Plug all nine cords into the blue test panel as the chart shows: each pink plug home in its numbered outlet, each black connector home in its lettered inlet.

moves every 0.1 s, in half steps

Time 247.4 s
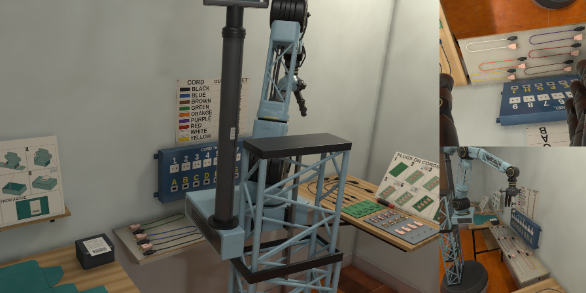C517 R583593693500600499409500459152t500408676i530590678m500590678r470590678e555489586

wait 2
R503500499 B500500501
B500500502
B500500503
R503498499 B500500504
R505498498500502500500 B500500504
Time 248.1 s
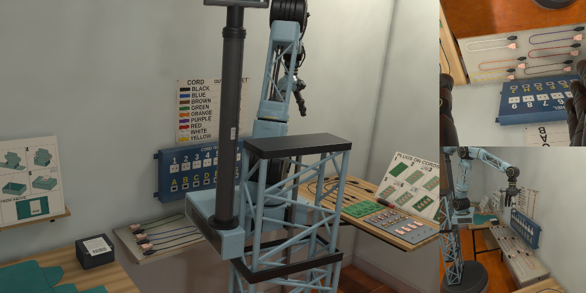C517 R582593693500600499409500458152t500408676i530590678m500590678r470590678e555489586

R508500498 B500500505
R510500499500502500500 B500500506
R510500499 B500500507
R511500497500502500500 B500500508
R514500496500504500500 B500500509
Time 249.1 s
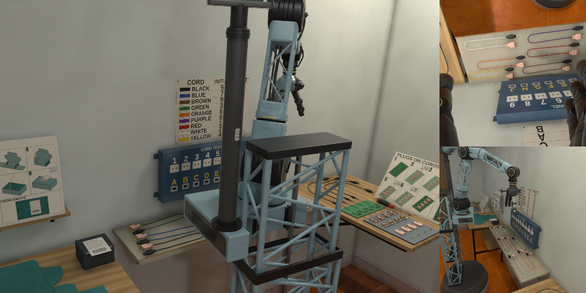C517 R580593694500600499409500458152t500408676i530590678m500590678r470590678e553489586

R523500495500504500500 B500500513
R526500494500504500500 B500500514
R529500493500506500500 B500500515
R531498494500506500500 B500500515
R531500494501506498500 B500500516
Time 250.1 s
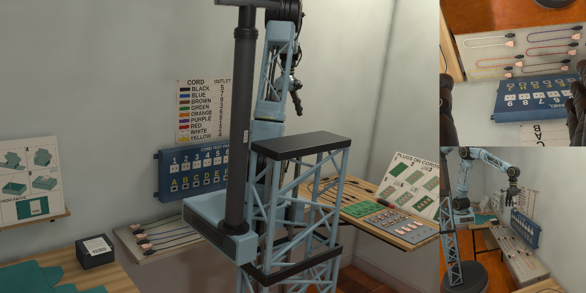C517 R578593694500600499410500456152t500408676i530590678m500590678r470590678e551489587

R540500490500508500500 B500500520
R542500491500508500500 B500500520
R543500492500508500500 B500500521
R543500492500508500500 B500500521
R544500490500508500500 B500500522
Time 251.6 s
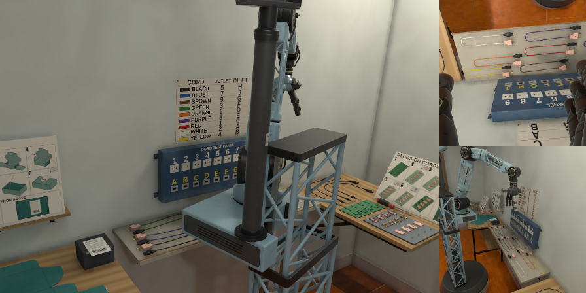C517 R577593694500600499410499456152t500408676i530590678m500590678r470590678e546490588

R554500489501510498500 B500500525
R556500490501510498500 B500500525
R554498489500510500500 B500500525
R553500491500510500500 B500500526
R556500490500510500500 B500500526
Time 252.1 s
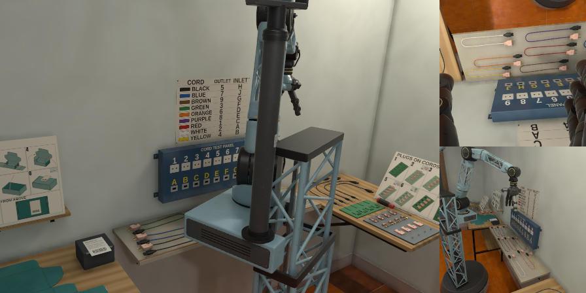C517 R576593694500600499410500456152t500408676i530590678m500590678r470590678e544491588

R554500489500510500500 B500500525
R556500490500510500500 B500500525
R556500490501510498500 B500500526
R554500489501510498500 B500500526
R555500487500510500500 B500500525
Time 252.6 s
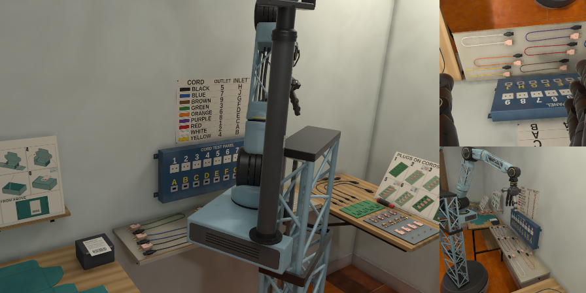C517 R576593694500600500411500455152t500408676i530590678m500590678r470590678e543491588

R557500488500510500500 B500500525
R556500490500510500500 B500500525
R551498490500510500500 B500500525
R554498489500510500500 B500500525
R556500490499510497500 B500500524
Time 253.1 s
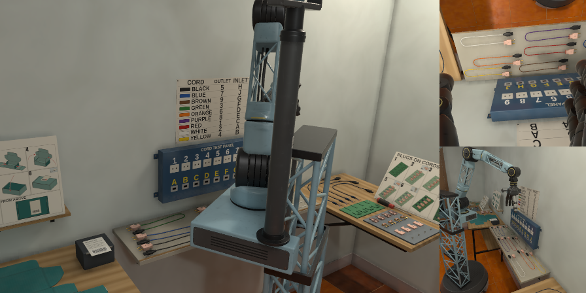C517 R576593694499600500411499455152t500408676i530590678m500590678r470590678e541492588

R554500489499510497500 B500500524
R551500490500510500500 B500500524
R551500490500510500500 B500500523
R551502490500510500500 B500500523
R551502490500510500500 B500500523
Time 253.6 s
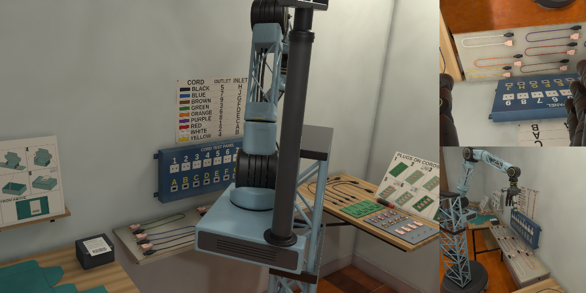C517 R577593694500600499410500456152t500408676i530590678m500590678r470590678e540492589

R550500489500508500500 B500500522
R550498489500508500500 B500500522
R549498490500510500500 B500500522
R546500491501510498500 B500500521
R546500491501508498500 B500500520
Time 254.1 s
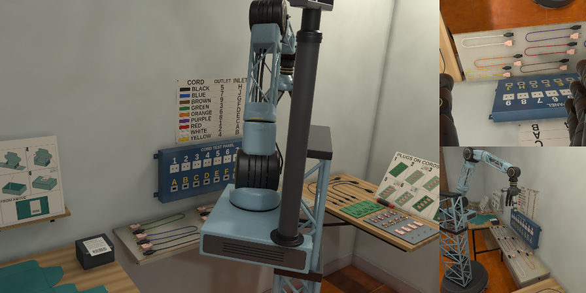C517 R577593694500600500410500456152t500408676i530590678m500590678r470590678e539493589

R547498489500508500500 B500500520
R546498491500508500500 B500500519
R543500492500508500500 B500500518
R542500491500508500500 B500500518
R540500490498508499500 B500500518
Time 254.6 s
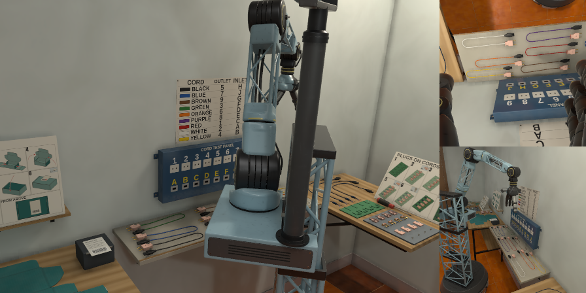C517 R578593694500600500410499457152t500408676i530590678m500590678r470590678e538493589

R539500492498506499500 B500500517
R538502494500506500500 B500500516
R536502493500506500500 B500500515
R534500492501506498500 B500500515
R533498493501506498500 B500500514
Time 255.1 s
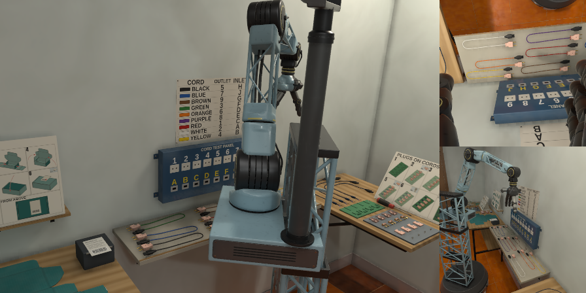C517 R579593694500600499410500457152t500408676i530590678m500590678r470590678e538494590

R532498492500506500500 B500500513
R532500492500506500500 B500500513
R531500494500506500500 B500500512
R528500495500506500500 B500500511
R525500496500504500500 B500500510
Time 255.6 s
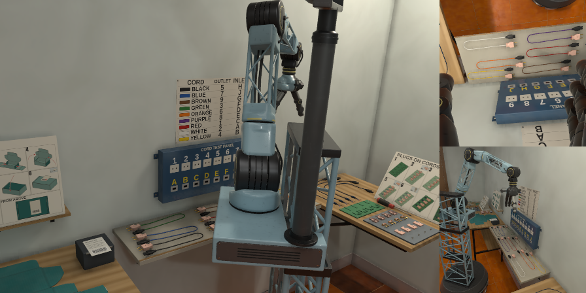C517 R580593694500600499409500458152t500408676i530590678m500590678r470590678e537494590

R523500495500504500500 B500500509
R523498495500504500500 B500500508
R521498495500504500500 B500500508
R518500496500504500500 B500500507
R516500495 B500500506
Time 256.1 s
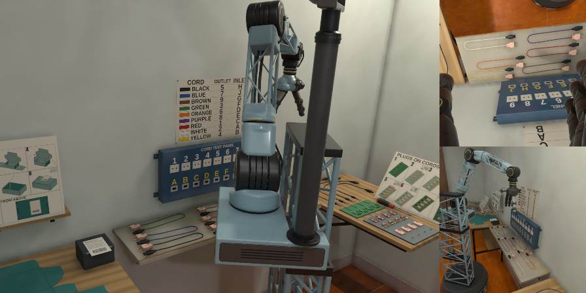C517 R581593693500600499409499458152t500408676i530590678m500590678r470590678e537495590

R515500497501502498500 B500500505
R514500496501504498500 B500500505
R511500497 B500500504
R508500498 B500500503
R510500499500502500500
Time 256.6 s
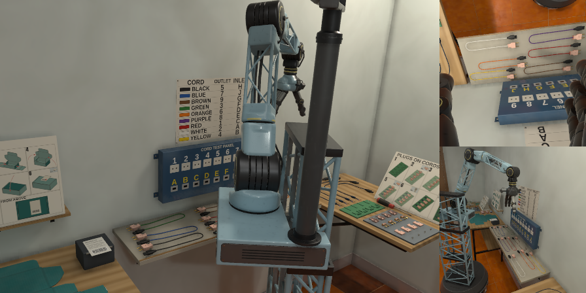C517 R582593693500600500409500458152t500408676i530590678m500590678r470590678e537495590

R508500498
hold
hold
R498500499 B498500500
R494500499 B497500500
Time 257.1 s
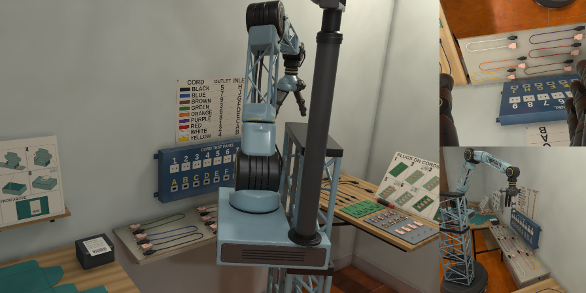C517 R582593693500600500409500459152t500408676i530590678m500590678r470590678e538495590

R493500501 B496500500
R488498500 B495500500
R488498500 B494500500
R489500499 B493500500
R485500498 B493500500
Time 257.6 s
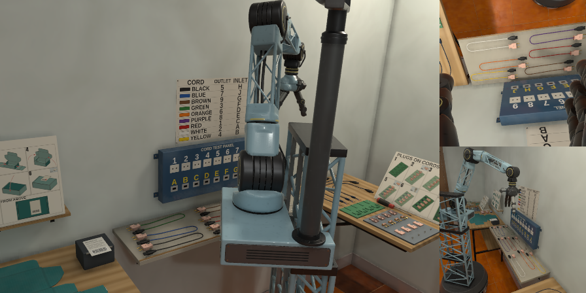C517 R583593693500600500409500459152t500408676i530590678m500590678r470590678e540494589

R482500499 B492500500
R479500500 B491500500
R481500501 B490500500
R479500500 B489500500
R476500498 B488500500
